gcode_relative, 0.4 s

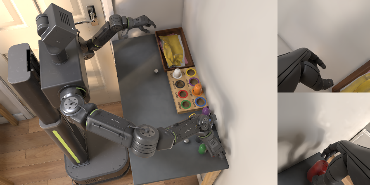R 635 -423 53, 17 -1 -98, 35 -93 7, 47, tips 13 10 105, 20 69 105, 6 69 105, -8 34 56, -18 32 50. L 508 266 197, 62 -2 -79, -79 3 -62, 17, tips 12 -19 105, 13 -61 106, 5 -36 62, -8 -34 55, -18 -33 50. Base. Camera 257 -789 1311, 7 52 -85, 97 -23 -6

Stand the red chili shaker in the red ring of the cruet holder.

T1 G91 G1 X0.1 Y-0.3 Z-2.3 A0.0 B0.0 C0.0 S46.8
T2 G91 G1 X0.0 Y0.0 Z0.0 A0.0 B0.0 C0.0 S17.4
